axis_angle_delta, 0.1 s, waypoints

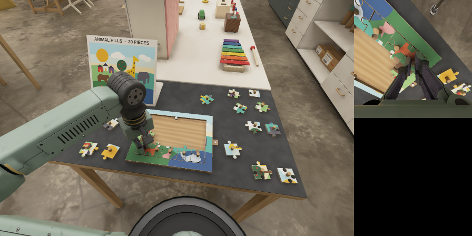R 516 172 34, 0 0 -100, -67 74 0, 8. Base. Camera 233 12 528, 65 10 -75, 15 -99 0

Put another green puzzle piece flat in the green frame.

position: 0.0 0.0 1.1; rotation: 0.19 -0.22 0.96 0.3; gripper: 0.0
base: 0.0 0.0 0.0
